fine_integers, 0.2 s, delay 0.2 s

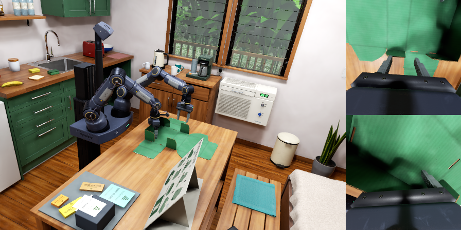R 458 -32 13, 3 -1 -100, 62 -78 2, 100. L 611 113 105, -1 -10 -99, -100 1 1, 61. Base. Camera 1082 -1385 899, -31 84 -44, 92 39 10
45817,-3189,1344,29493,10326,371,9971,61079,11325,10508,21524,-21772,1071,6087,0,0,0

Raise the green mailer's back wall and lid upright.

45644,-3227,-205,29782,10505,98,10049,63427,11295,4683,21510,-21797,1163,9987,-7,8,1
